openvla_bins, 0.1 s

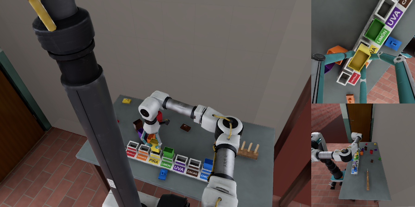R -6 226 1213, 8 71 70, -37 68 -64, 29, tips 0 -29 199, 13 10 198, -16 9 198. Base. Camera 1131, -8 -71 -70

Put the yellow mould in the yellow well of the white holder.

129 133 132 128 128 128 21 128 128 128 128 128 128 128 128 128 128 128 128
